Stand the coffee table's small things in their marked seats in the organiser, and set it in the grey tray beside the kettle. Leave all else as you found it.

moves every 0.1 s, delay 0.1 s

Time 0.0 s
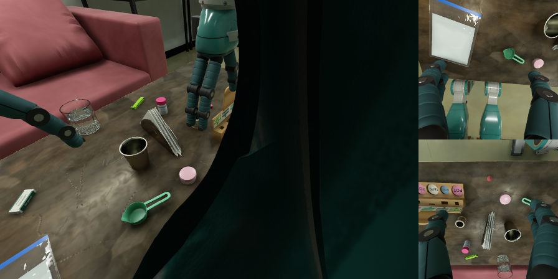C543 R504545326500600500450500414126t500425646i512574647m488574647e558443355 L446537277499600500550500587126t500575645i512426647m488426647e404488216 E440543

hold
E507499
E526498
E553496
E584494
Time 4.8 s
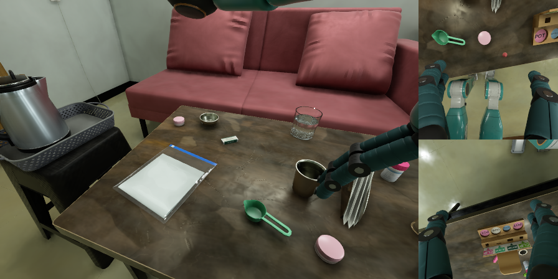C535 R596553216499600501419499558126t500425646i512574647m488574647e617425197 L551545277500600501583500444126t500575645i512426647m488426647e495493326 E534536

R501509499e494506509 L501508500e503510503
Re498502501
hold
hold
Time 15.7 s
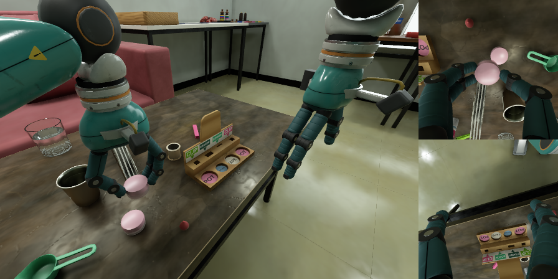C534 R546551314500600498417499444126t500425646i512574647m488574647e562421327 L470562309500600499426499432035t500526645i512474646m488474646e424522249 E466534

L553507529501498500500e554488523
L551509530501498500500e552482522
L545511528501497499500
L537513525501497500500
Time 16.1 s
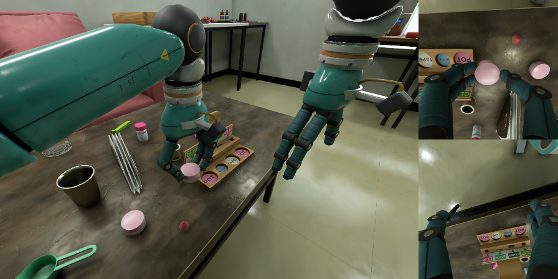C534 R547552314500600498417499444126t500425646i512574647m488574647e562421328 L493566321500600498429499430035t500526645i512474646m488474646e448517260 E466534

L524514519501498500500
L513513512501499500500e515484509
L504508506
hold
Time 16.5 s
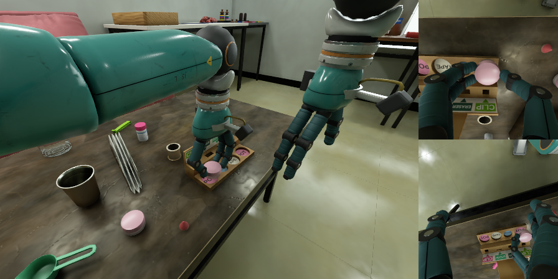C534 R546552314500600498417499444126t500425646i512574647m488574647e562421328 L502571328499600498431499428035t500526645i512474646m488474646e462508266 E466534

hold
hold
hold
hold
L498505503500499500500
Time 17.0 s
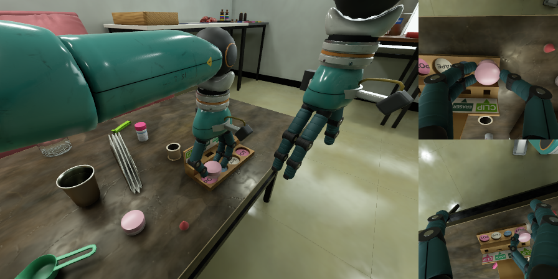C534 R547551314500600498417499444126t500425646i512574647m488574647e562421328 L502571328500600499431499428035t500526645i512474646m488474646e462507266 E466534

L496509505
L497508505
L498506503
L499505501e499497502
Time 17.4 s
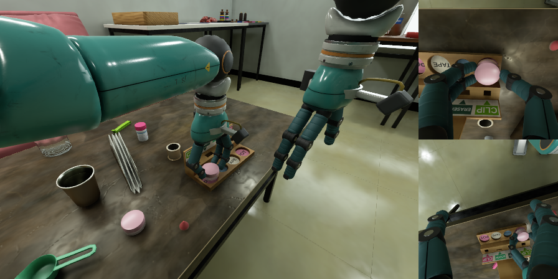C534 R547551314500600498417499444126t500425646i512574647m488574647e562421328 L501575330500600499431499427035t500526645i512474646m488474646e463506266 E466534

L498504501e497496503
L498503501
L499503501
L500505500
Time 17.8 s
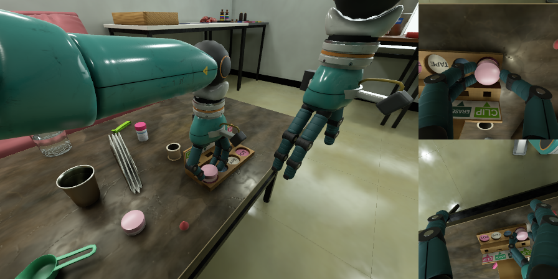C534 R547551314500600498417499444126t500425646i512574647m488574647e562421328 L500576330500600499431499427035t500526645i512474646m488474646e463505267 E466534

L501505500
hold
L500501500
hold
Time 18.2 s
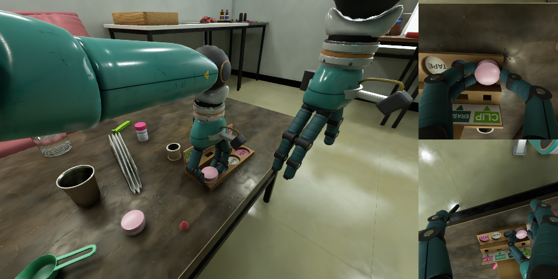C534 R547551314500600498417499444126t500425646i512574647m488574647e562421328 L500578330500600499431499427035t500526645i512474646m488475646e464505267 E466534

hold
Lt500493498i500505499m500505499
Lt500498500i500502500m500502500
Lt500501500i500499500m500499500
Lt500502500i500498500m500498500
Lt500503500i500496500m500496500
Lt500503500
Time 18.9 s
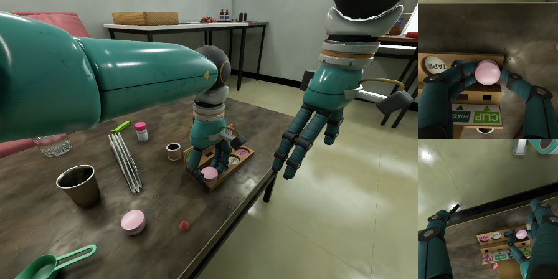C534 R547551314500600498417499444126t500425646i512574647m488574647e562421328 L500578330500600499431499427038t500528645i512473646m488473646e464505267 E466534

hold
Lt500502500i500498500m500498500
L500499500
L500492500t500501500
L501484499t500501500m500499500
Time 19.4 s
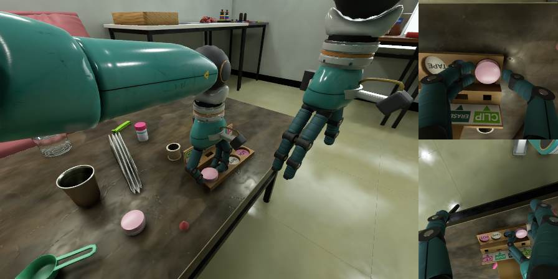C534 R547551314500600498417499444126t500425646i512574647m488574647e562421328 L500578330500600499431499427045t500531645i512470646m488470646e464505267 E466534

L504479497e494504499
L505477495e499507496
L504480496e502506496
L504486497e503504497
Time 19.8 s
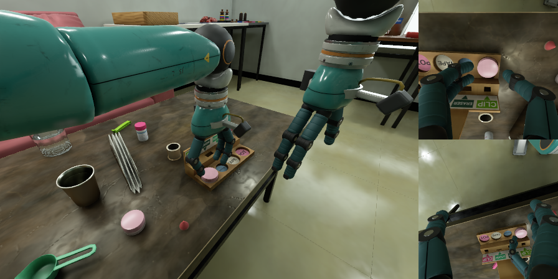C534 R547551314500600498417499444126t500425646i512574647m488574647e562421328 L502569329500600499431499427046t500532645i512469646m488469646e461506267 E466534

L502493498e503502498
L501497499e501500499
hold
hold
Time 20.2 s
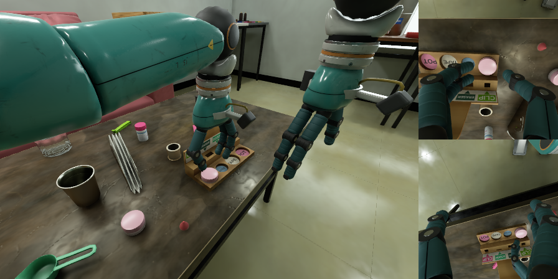C534 R547551314500600498417499444126t500425646i512574647m488574647e562421328 L502565328500600499431499427046t500532645i512469646m488469646e462508266 E466534

R503495509500501500500t500504500i500496500m500496500e503493495 L492495500
R506490518500502500500t500512500i500488500m500488500e507487490 L484490500
R508489524500502500500e508487489 L478491499
R510491527500502500500t500510499i500489499m500489499e507490491 L475495497
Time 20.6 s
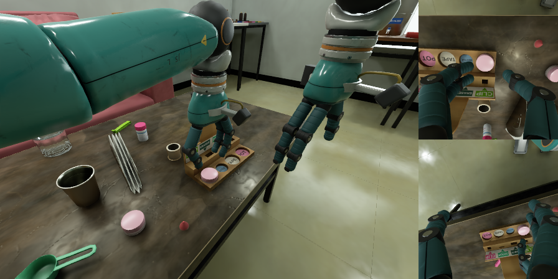C534 R548550318500600498417499445122t500430646i512569647m488569647e564418325 L499563328500600499431499427046t500532645i512469646m488469646e459508266 E466534

R511492528500502500500t500507499i500490499m500490499e508493493 L474498494
R512492532501502499500t500506500i500489500m500489500e527500493 L478502484
R514492536501502499500t500506500i500488500m500488500e550510491 L483505473e481526479
R514493537499503500500t500506500i500487500m500487500e550516492 L488507467e487530474
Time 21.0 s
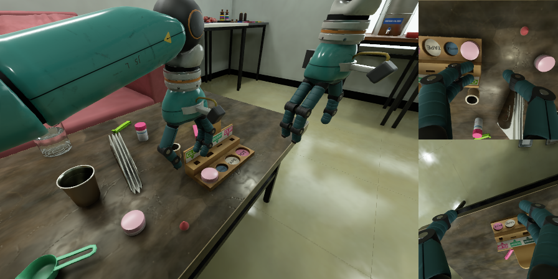C534 R552546331501600499415500448097t500441645i512555646m488555646e571415322 L489562324500600499431500427046t500532645i512469646m488469646e449514262 E466534

R514493544499504500500t500508500i500488500m500488500 L493507465e494529471
R513493553500504500500t500508500i500488500m500488500 L496506465e499527471
R510495557501504500500t500509500i500488500m500488500 L497503472e500519477
R504497556501505500500t500509500i500488500m500488500e517534510 L497502481499500500500e499512485
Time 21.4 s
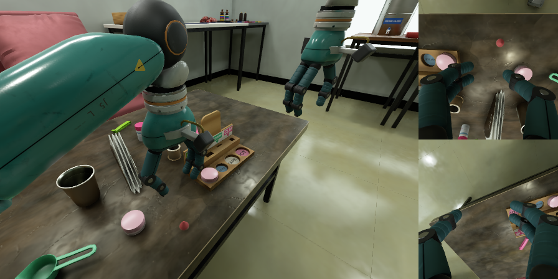C534 R558543351500600498412499452074t500449646i512541647m488541647e589424320 L485565310500600500432500427046t500532645i512469646m488469646e446527250 E466534

R499499543500504499500t500509500i500488500m500488500e510532511 L498501491
R496500529500503499500t500509500i500488500m500488500e497517510
R494501523501503500500t500512500i500495500m500495500
R491501522502503500500t500512500i500495500m500495500
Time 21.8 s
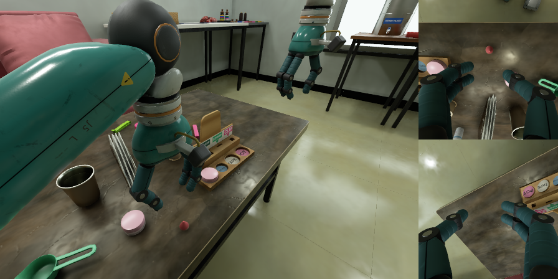C534 R559542369501600498409500458050t500460646i512527647m488527647e593436325 L484565304500600499432499427046t500532645i512469646m488469646e445530245 E466534

R488502524501503500500t500512500
R476505528501504500500t500502500
R462509531501506500500t500502500
R451513524500506500500t500503500i500498500m500498500e455521519
